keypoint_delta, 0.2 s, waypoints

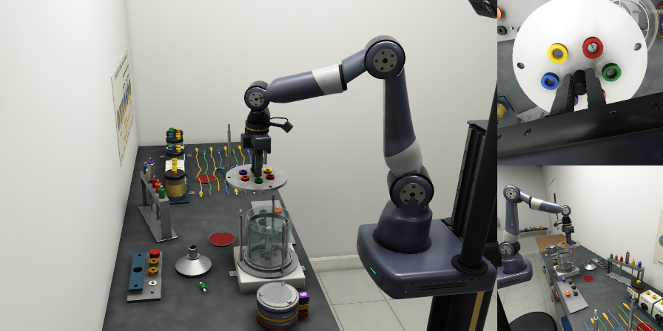R 26 567 1283, -1 100 0, 26 1 -96, 18. Base. Camera 1713, 0 39 92, 100 0 0

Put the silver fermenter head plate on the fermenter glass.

R533514427505499481496499515 B500500500
